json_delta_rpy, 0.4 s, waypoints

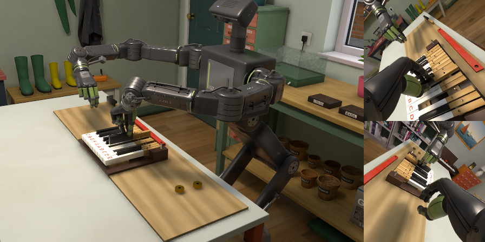R 542 -239 118, 1 20 -98, 11 97 20, 15, tips 16 31 124, 24 62 125, 7 62 125, -10 40 66, -21 39 60. L 518 24 96, -1 -1 -100, 2 100 -2, 7, tips 16 -36 124, 24 -58 125, 6 -58 124, -10 -43 56, -22 -42 51. Base. Camera 1068 1142 675, -53 -75 -40, -83 56 4

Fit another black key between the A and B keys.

{"right": {"position": {"x": -0.1, "y": 0.2, "z": 0.2}, "thumb": {"thumb_x": -0.1, "thumb_y": 0.2, "thumb_z": 0.0}, "index": {"index_x": 0.6, "index_y": 0.1, "index_z": 0.7}, "middle": {"middle_x": -0.2, "middle_y": 0.8, "middle_z": 0.8}, "ring": {"ring_x": -0.1, "ring_y": 0.1, "ring_z": 0.0}, "little": {"little_x": 0.3, "little_y": -0.1, "little_z": 0.1}}, "left": {"position": {"x": 1.1, "y": 0.1, "z": -7.2}, "rotation": {"roll": 0.1, "pitch": 0.0, "yaw": 0.1}, "grip": 0.00, "thumb": {"thumb_x": 1.6, "thumb_y": -13.9, "thumb_z": -4.8}, "index": {"index_x": -1.1, "index_y": 7.6, "index_z": -2.5}, "middle": {"middle_x": -0.3, "middle_y": 6.0, "middle_z": -2.9}, "ring": {"ring_x": -0.2, "ring_y": 0.2, "ring_z": 0.1}, "little": {"little_x": 0.5, "little_y": 0.4, "little_z": 0.4}}, "base": {"forward": 0.0, "left": -0.1, "turn_left": 0.0}}
